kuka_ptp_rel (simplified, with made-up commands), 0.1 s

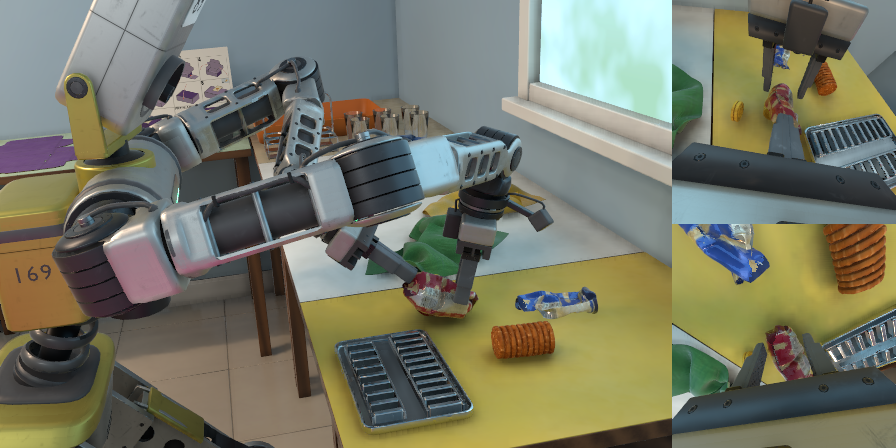R joints 105 11 -112 63 -57 85 67, 505 -46 55, -19 8 -98, -37 -93 0, 51. L joints 109 19 -112 129 38 -71 106, 428 -21 78, 74 -29 -60, -37 -93 0, 0. Torso joints 238. Base. Camera 194 -941 514, 13 93 -35, 98 -17 -7

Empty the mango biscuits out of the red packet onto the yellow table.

R: GRIP(49.4)
L: GRIP(3.3)
